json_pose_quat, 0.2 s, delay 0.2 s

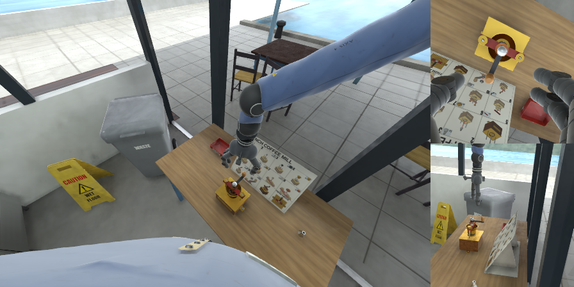R 518 23 344, 0 1 -100, 13 99 1, 94, tips 0 -64 177, 15 53 178, -15 53 178. Camera 131 18 962, 61 19 -77, 29 -96 0
{"arm": {"position": [0.518, 0.023, 0.344], "rotation": [0.002, -0.064, -0.998, -0.004], "gripper": 0.094, "thumb": [0.000, -0.064, 0.177], "index": [0.015, 0.053, 0.178], "middle": [-0.015, 0.053, 0.178]}}

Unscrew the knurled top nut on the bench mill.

{"arm": {"position": [0.500, 0.033, 0.327], "rotation": [0.005, -0.066, -0.998, -0.005], "gripper": 0.060, "thumb": [0.000, -0.049, 0.177], "index": [0.015, 0.032, 0.160], "middle": [-0.015, 0.032, 0.160]}}
